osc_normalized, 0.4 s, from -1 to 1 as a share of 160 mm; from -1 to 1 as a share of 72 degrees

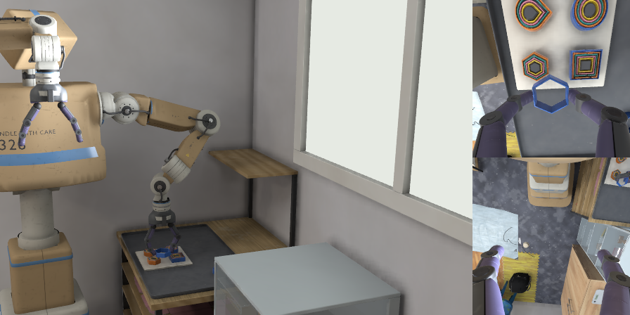R 283 25 513, 0 0 -100, 0 100 0, 126, tips 0 -74 146, 0 74 147. L 88 391 68, 0 1 -100, 9 100 1, 44, tips 0 30 146, 0 -30 146. Base. Camera 1780 -155 781, -88 43 -21, 43 90 1

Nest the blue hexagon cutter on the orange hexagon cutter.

[0.000, 0.000, 0.000, 0.000, 0.000, 0.000, -1.00, 0.000, 0.000, 0.000, 0.000, 0.000, 0.000, -0.192, -0.117, -0.087, -0.004, 0.002, 0.001, 0.54, 0.000, 0.000, 0.000, 0.000, 0.000, 0.000, 0.000, 0.000, 0.000]
